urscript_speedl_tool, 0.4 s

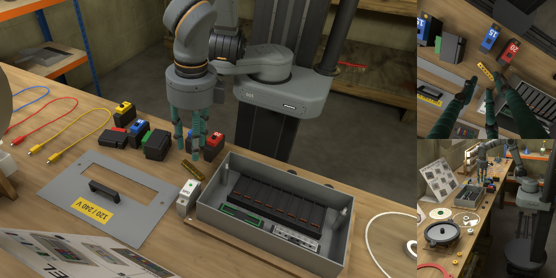R -24 469 502, 0 100 0, 71 0 70, 44. Camera 1401, 2 66 75, 100 -3 0

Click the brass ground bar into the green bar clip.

speedl(in_tool([0.004, 0.000, 0.066, 0.00, 0.00, 0.10]), a=5)
rq_move(167)
